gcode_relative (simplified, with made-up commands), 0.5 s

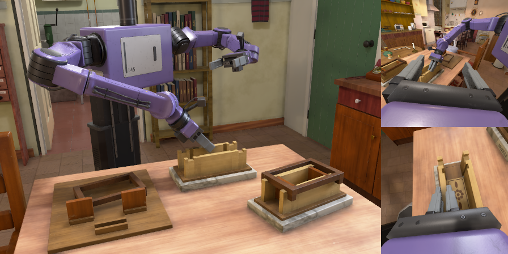R 535 -85 892, 32 60 -73, 88 -47 0, 12. L 408 157 1112, 12 -99 -7, -98 -11 -16, 94. Base. Camera 1216 -881 1311, -65 69 -32, 73 68 -3

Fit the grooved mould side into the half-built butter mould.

T1 G91 G1 X0.0 Y0.0 Z0.0 A-0.1 B0.0 C0.0 S33.3
